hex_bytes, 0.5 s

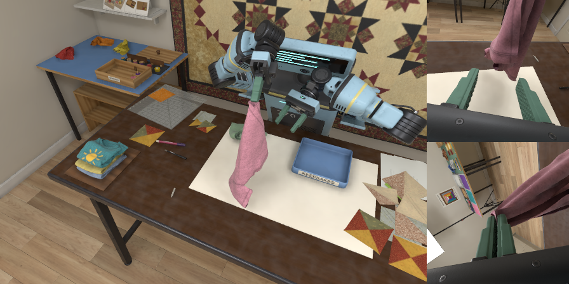R 115 453 677, -24 58 -78, 28 81 51, 3. L 247 617 760, -62 51 -59, -70 -2 71, 55. Base. Camera 900, -1 68 74, 100 1 0

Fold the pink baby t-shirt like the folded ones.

79D8157FE8669AAC09F2580D7D18498DC80A77E805800800800
